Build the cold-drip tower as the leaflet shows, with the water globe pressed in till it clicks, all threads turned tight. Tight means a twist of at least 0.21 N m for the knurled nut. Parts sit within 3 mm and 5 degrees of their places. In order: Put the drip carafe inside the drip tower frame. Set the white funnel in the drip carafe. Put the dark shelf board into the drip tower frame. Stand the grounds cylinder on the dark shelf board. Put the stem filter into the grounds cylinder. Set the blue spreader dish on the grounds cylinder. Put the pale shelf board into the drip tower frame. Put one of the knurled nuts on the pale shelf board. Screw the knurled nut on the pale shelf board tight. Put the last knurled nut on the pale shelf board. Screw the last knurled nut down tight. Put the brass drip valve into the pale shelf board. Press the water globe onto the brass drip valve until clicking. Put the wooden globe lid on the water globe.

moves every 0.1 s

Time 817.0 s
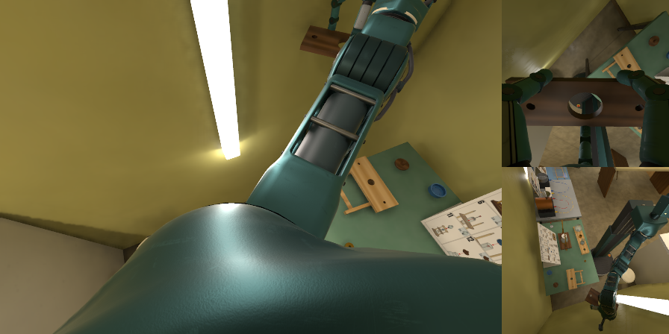C562 R558579384500600500563500422110t500440654i550529653m438536652e539554321

B500500501
B500500502
B500500504
B500500505
B500500506
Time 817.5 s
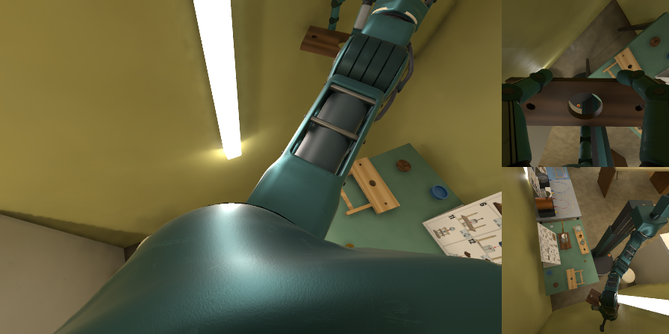C562 R558579384500600500563500422110t500440654i550529653m438536652e539554321

B500500507
B500500508
B500500508
B500500508
B500500508
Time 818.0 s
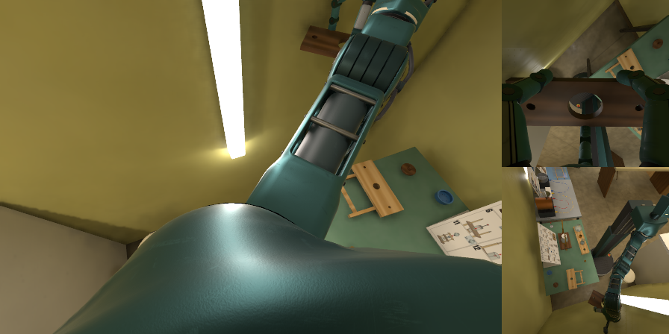C562 R558579384500600500563500422109t500441654i549528653m438536652e539554321

B500500507
B500500505
B500500504
hold
hold
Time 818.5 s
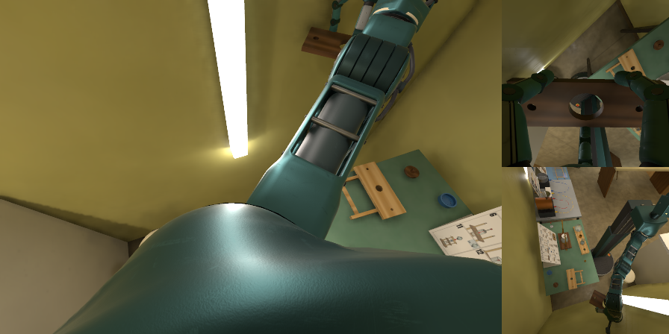C562 R558579383500600500563500422107t500442654i547527653m437537651e539554322

hold
hold
R499500502500500500500
hold
hold
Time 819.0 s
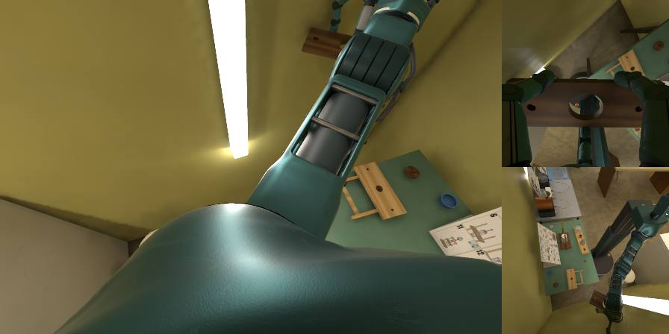C562 R558579383500600499564500423106t500443654i547527653m437537651e539554321

hold
hold
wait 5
R500500501500500500500
hold
hold
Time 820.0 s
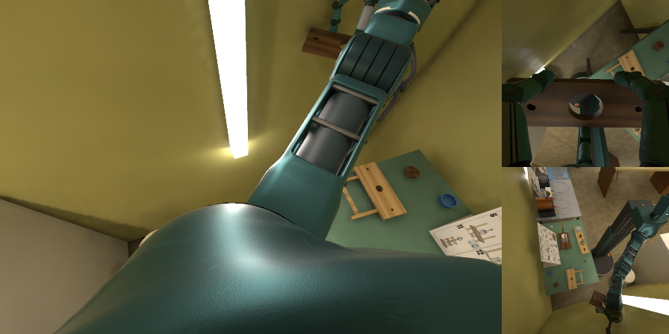C562 R558579383500600499564500423106t500443654i547527653m437537651e539553321

R499499500
hold
B498500498
B490500491
B478500479
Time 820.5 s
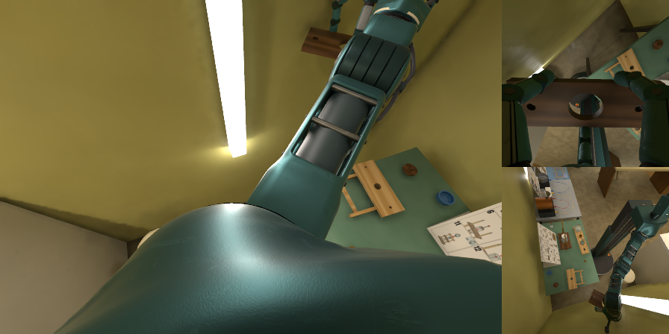C562 R558579383500600499564499423106t500443654i547527653m437537651e540554320

R503498495 B465501467
B453502456
B445502450
B440503446
B438503442
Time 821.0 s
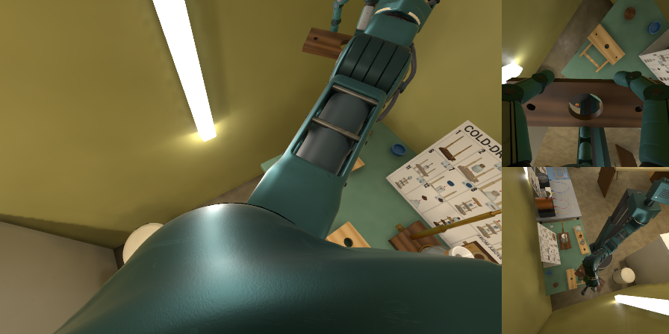C562 R558579383500600499564500423106t500443654i546527653m437537651e539554321

B438503444
R499499500 B442503448
B449502454
B459502463
R496501503 B470501473
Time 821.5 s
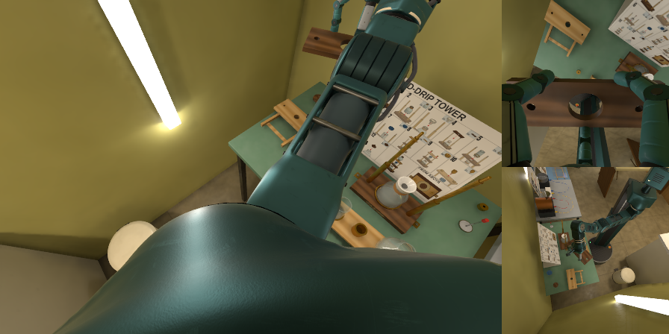C562 R559578383499600500564500423106t500443654i546527653m437537651e537554324

B484501486
R495502505 B495501494
R497501505 B500501488
B501501474
B501501459
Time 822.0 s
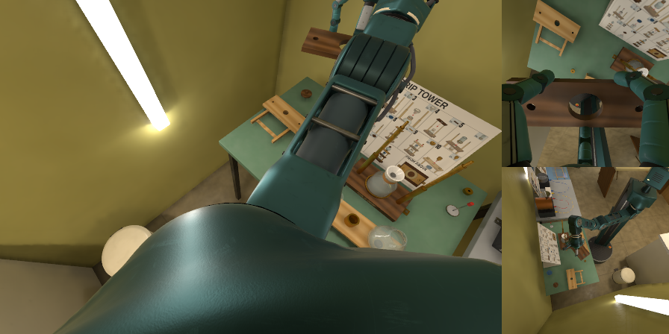C562 R558579383500600499564499423106t500443654i546527653m437537651e539554321

R504498496 B500501446
B500501437
R501499499 B500501431
B500501428
R500500500 B500501428
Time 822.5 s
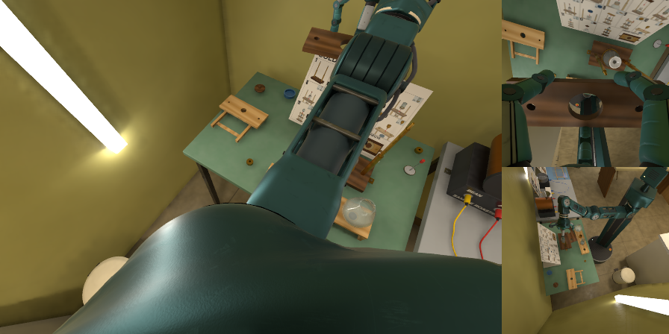C562 R559579383500600499564500423106t500443654i546527653m437537651e537553322

B500501432
R500499499 B500501438
B501501447
B501501458
R497500501 B500501471
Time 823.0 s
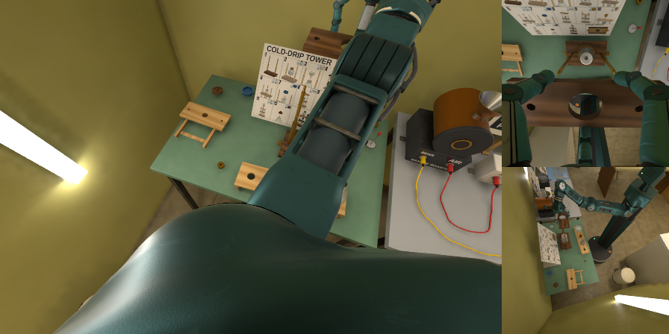C562 R559579383500600500564500423106t500443654i546527653m437537651e538553321

B500501486
R498499500
hold
hold
hold
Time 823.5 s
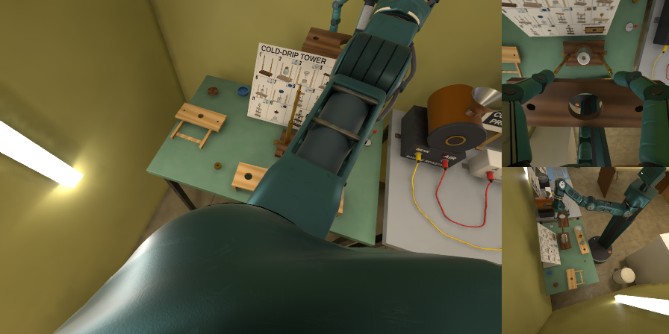C562 R558579383500600500564500423106t500443654i546527653m437537651e540554321

hold
R500509499 B500500500
R498520500
R497533500
R496542501
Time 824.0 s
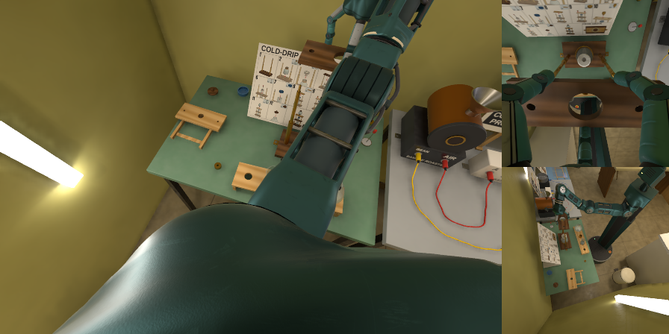C562 R558589383500600500564500423106t500443654i546527653m437537651e539563321

R496547500500499500500
R496545499500498500500
R497534499500498500500
R498522499
R499510500
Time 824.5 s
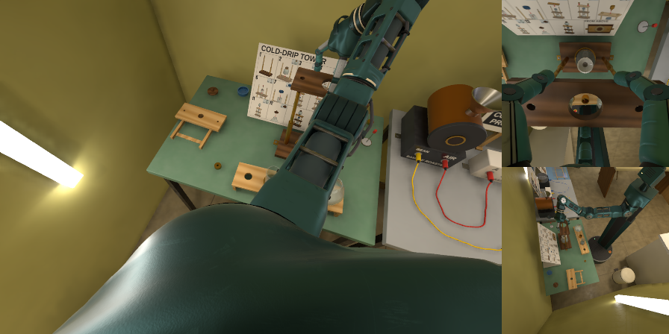C562 R556608383500600500566500425106t500443654i546527653m437537651e537580319

hold
hold
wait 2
R500501499500499500500
R500504500500498500500
R500509500500498500500
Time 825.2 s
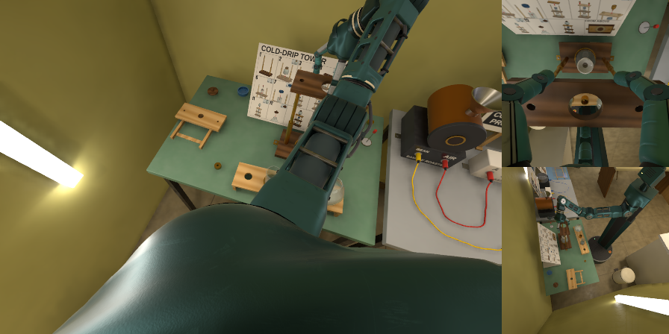C562 R556610383500600500567500426106t500443654i546527653m437537651e537581319

R500513500
R500516499
R500515499
R500510500
R500505500
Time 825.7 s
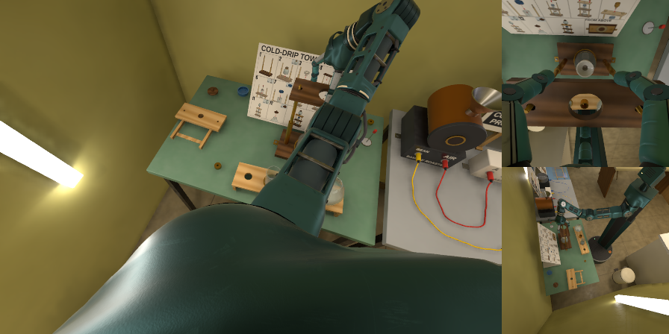C562 R556617383500600500567500426106t500443654i546527653m437537651e536585318

R500502500
R499502500
hold
R499502500
R499503500
R499503499
hold
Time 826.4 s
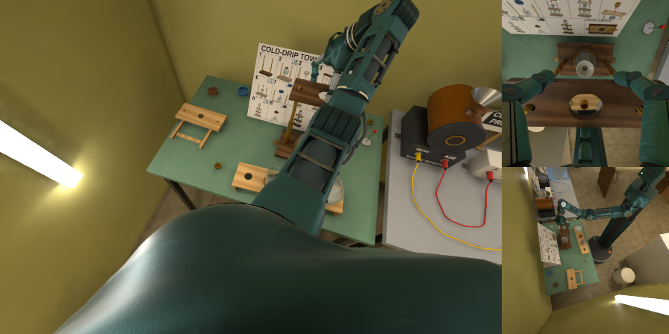C562 R556617383500600500567500426106t500443654i546527653m437537651e536585318

R499504500
hold
hold
R499502500
R499501500500500500500
R499499500
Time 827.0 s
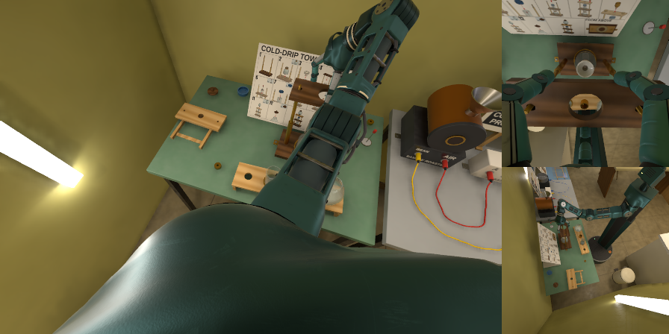C562 R556617383500600500567500426106t500443654i546527653m437537651e536585318

R498498500
R498499501
R499501501
R500501500
R500501499
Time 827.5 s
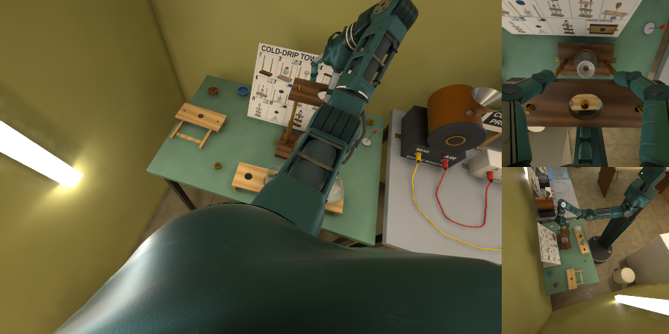C562 R556617383500600500567500426106t500443654i546527653m437537651e536585318

R500502499
R501502499
hold
R501503500
R500503500
R500503500
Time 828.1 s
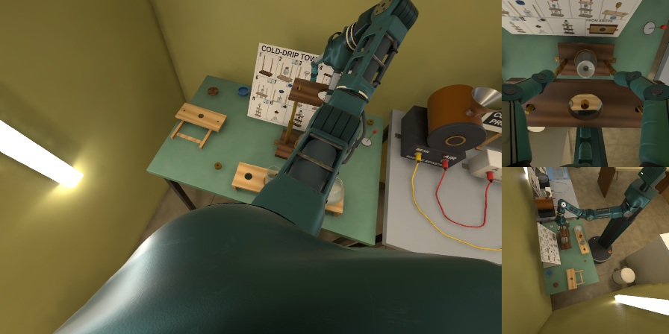C562 R556617383500600500567500426106t500442654i546527653m437537651e536585318

hold
hold
R500504499
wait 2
R501502499500500500500
R501501499
R501500499
R501499499
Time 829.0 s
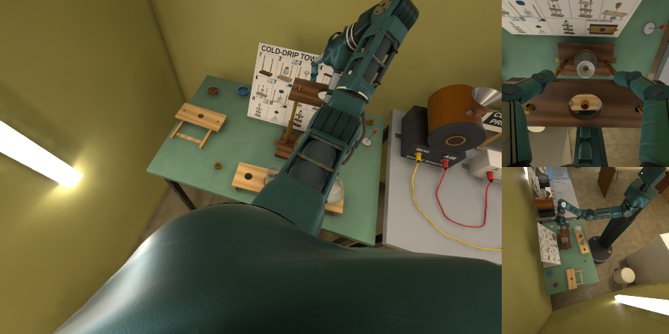C562 R556617383500600501567500426106t500442654i546527653m437537651e536586318

hold
R500501499
R500501499
R501500499
R501500500
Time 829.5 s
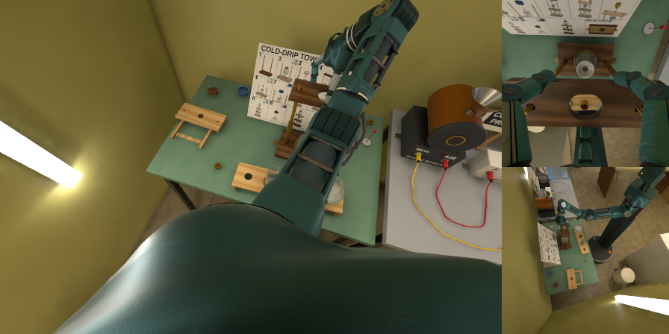C562 R556617383500600501567500426106t500442654i546527653m437537651e536586318

R500501501
hold
R499500500
R499500499
R499500498
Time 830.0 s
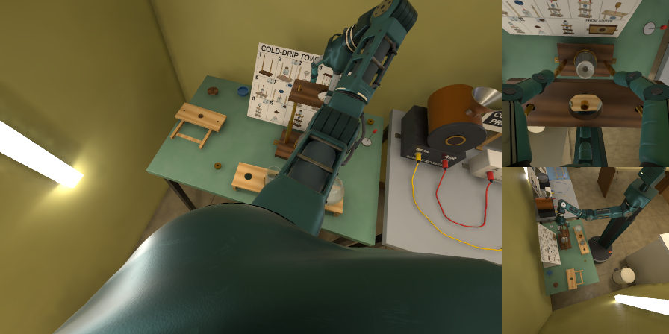C562 R556618383500600501567500426106t500442654i546527653m437537651e536586318

R500500499
hold
hold
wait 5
R500502499
R500506499
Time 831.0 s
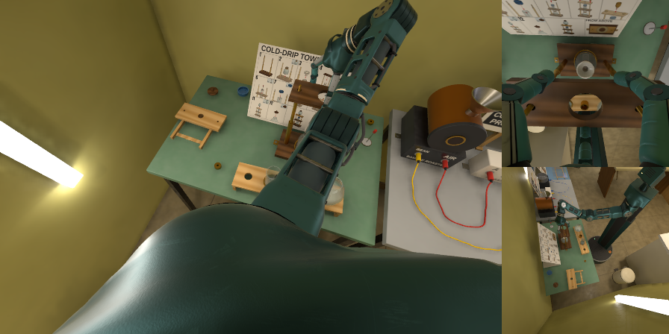C562 R556618383500600501567500426106t500442654i546527653m437537651e536587318

R500511499
R500517499
R500526499
R500532499
R500535499
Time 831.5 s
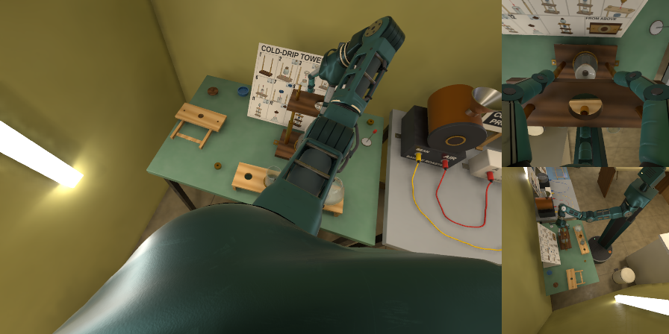C562 R556630383500600501567501426106t500442654i546527653m437537651e535592316

R500536499
R500536499
R500534499
R500528499
R500521499
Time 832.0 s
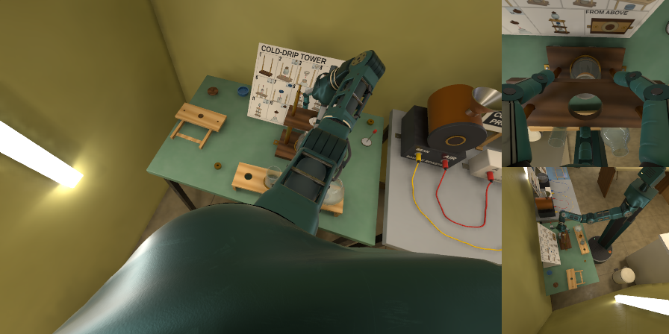C562 R556648383500600500567500426106t500442654i546527653m437537651e534598313

R500513499
R500508499
R500505499
R500504499
R500503499
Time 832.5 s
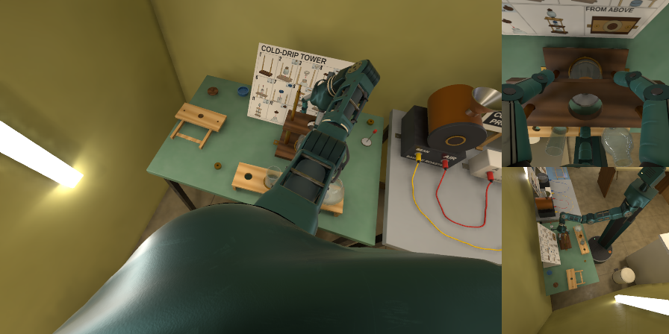C562 R556653383500600501567501426106t500442654i546527653m437537651e533599313

hold
hold
Rt500504500i490494500m526485502
R500500499500501500500t500494500i503502501m514492503
R500499499t500484499i517510500m500500502
R500498499t500480499i521512499m495503501
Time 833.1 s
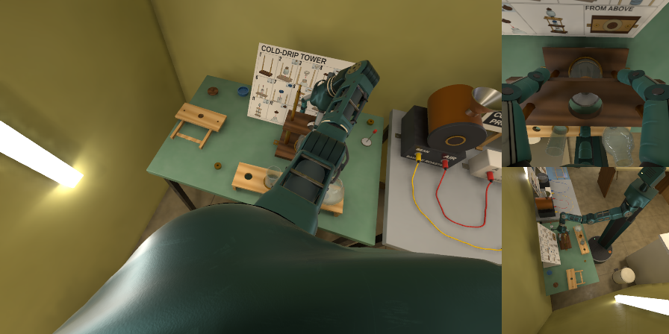C562 R556653383500600501567500426120t500432654i555532654m437536653e533599313

R500493500500501500500t500482498i521512497m494504500
R500488501t500491499i510506498
R500487501500501500500t500498500i503502499m498501500
R499488500t500501500
Ri499499500
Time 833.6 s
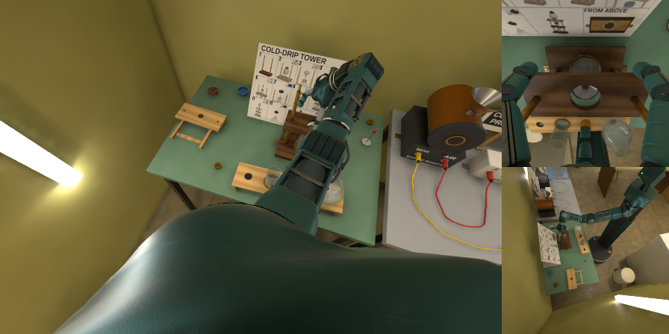C562 R556647383500600501566500425143t500421653i569540652m431540653e533599313

R500498500
R500500500499500500500
Rm501500500
hold
hold
R500499500
